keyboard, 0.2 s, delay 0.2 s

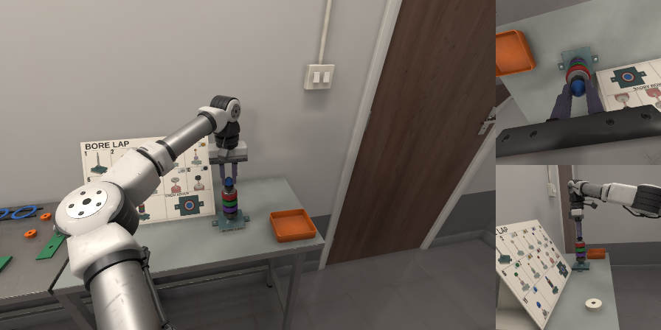R -60 372 553, -1 100 -1, -98 -1 -21, 23. Base. Camera 551, 0 50 87, 100 0 0

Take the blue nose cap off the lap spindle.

> d3 r17 s8 q1 x23
